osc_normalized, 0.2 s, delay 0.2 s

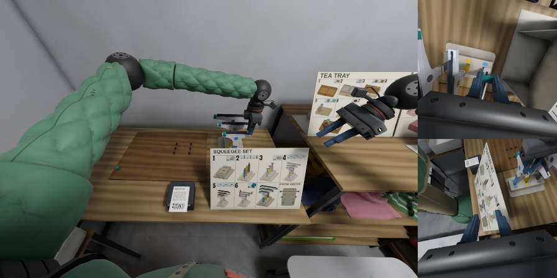R 532 -349 375, -5 61 -79, 100 9 0, 36. L 714 -144 244, 0 0 -100, -100 -8 0, 22. Base. Camera 145 3 697, 73 8 -68, 11 -99 0

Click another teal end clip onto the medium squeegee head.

[0.000, 0.000, 0.000, 0.000, 0.000, 0.000, 0.35, 0.000, 0.000, 0.000, 0.000, 0.000, 0.000, 1.00, 0.000, 0.000, 0.000]
